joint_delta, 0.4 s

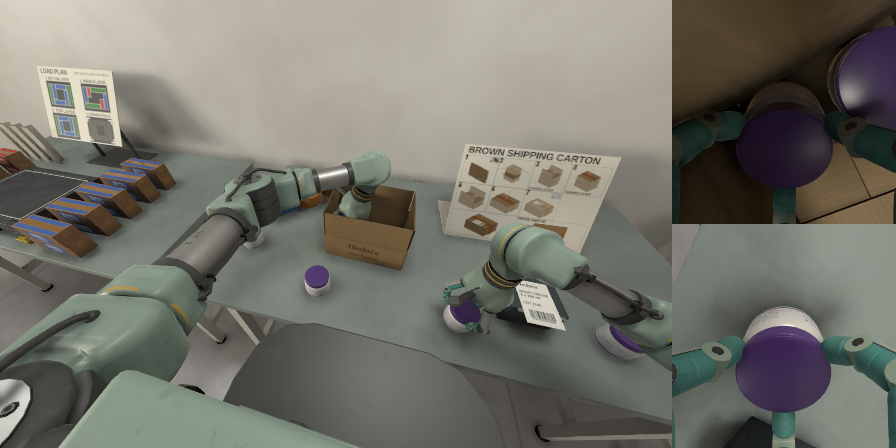R joints 58 48 -64 122 117 -127 106, 408 -228 59, 0 0 -100, 99 11 0, 59, tips 0 -38 146, 32 19 146, -32 18 146. L joints 78 12 -82 69 116 -132 -77, 578 112 76, -1 28 -96, 100 -1 -1, 60, tips 0 39 146, 33 -19 146, -32 -18 146. Torso joints 315. Base. Head 14 45. Camera 106 19 591, 68 17 -71, 25 -97 0

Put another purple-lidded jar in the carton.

R499500500500499500500486t500507498i490494497m510495497 L496502501504492503499507t500504500i504498500m496498500 B500500500
